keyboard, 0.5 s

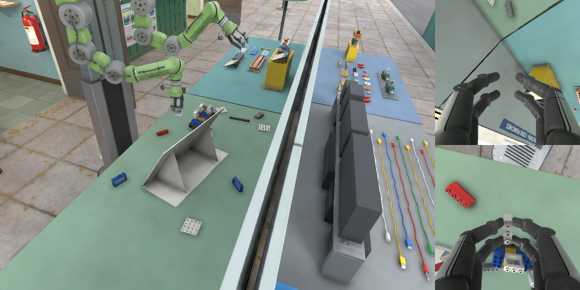R -193 782 1338, 0 100 0, 14 0 99, 8, tips 18 -11 146, 18 13 146, -18 12 146, -18 -13 145. L 170 483 1604, 74 67 -5, -38 47 80, 26, tips 19 21 146, 18 -21 146, -18 -21 147, -18 21 146. Base. Camera 880, 3 61 79, 100 -5 0

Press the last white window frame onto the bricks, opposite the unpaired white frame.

R> d1 r23 x8 L> x1
